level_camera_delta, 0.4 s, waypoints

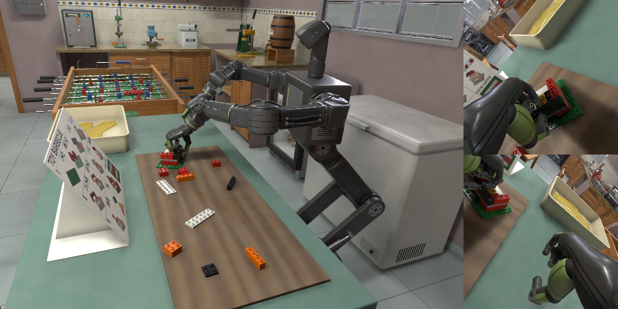R -147 492 1393, -1 100 1, -96 -1 -29, 27, tips 16 18 106, 17 76 108, 6 43 74, -10 40 66, -21 39 60. L -194 534 1157, -3 100 1, 100 3 -6, 5, tips 17 -32 107, 19 -58 108, 6 -45 63, -10 -43 56, -22 -42 51. Base. Camera 581, 2 42 91, 100 -4 0

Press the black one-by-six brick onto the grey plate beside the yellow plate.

R497501500500500500500t500499499m500500500r500500500l500500500 L500503499499500498495t502485491i503518489m500500500r500500500l500500501 B500500500
